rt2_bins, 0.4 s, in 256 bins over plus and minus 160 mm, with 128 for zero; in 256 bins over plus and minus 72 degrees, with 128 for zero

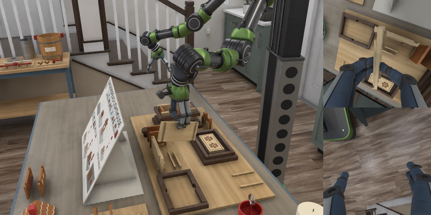R 569 -398 -15, 0 0 -100, 100 0 0, 126, tips 0 -75 146, 12 74 147, -12 74 147. L 501 692 169, -2 24 -97, 47 -85 -22, 5, tips 0 11 144, 12 -11 146, -12 -11 147. Base. Camera 565 1639 699, 0 -90 -44, -100 2 -4

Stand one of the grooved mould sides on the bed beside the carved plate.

0 128 128 128 128 128 128 0 128 128 128 128 128 128 128 128 128 88 101 119 112 139 175 255 128 128 128 128 128 128 128 128 128 128 128 128
